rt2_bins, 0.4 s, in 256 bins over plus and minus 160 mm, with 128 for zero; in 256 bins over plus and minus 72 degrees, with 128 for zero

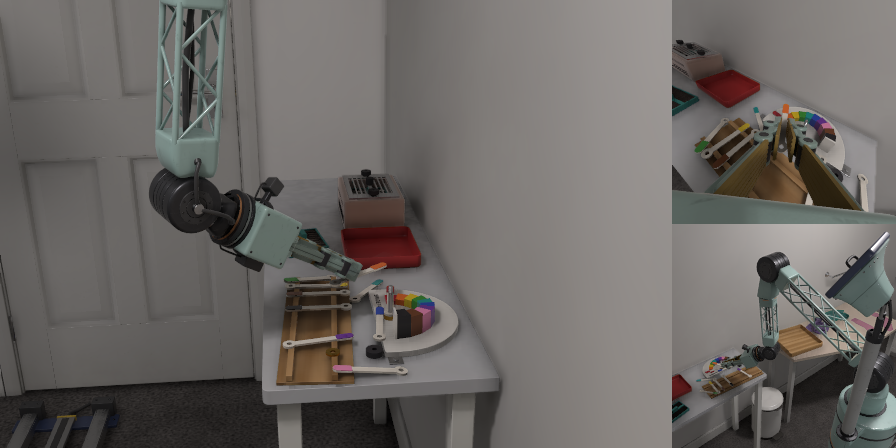R 823 242 106, 73 41 -54, 50 -87 1, 10. Base. Camera 723 -995 649, 6 93 -35, 100 -8 -2

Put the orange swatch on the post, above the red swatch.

0 166 130 135 130 125 158 244 128 128 128
